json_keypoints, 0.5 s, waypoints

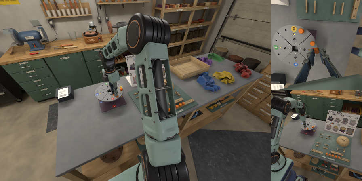R 560 -2 179, 0 -1 -100, -94 -33 1, 21. Base. Camera -5 99 717, 66 -31 -68, -43 -90 0
{"arm": {"points": [560.7, -1.2, 299.2, 579.5, 4.7, 179.0, 540.9, -8.7, 179.3]}, "base": [0.0, 0.0, 0.000]}

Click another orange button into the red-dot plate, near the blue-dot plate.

{"arm": {"points": [580.9, 53.9, 301.1, 595.2, 58.9, 181.1, 567.1, 48.1, 181.1]}, "base": [-0.3, -0.1, 0.000]}
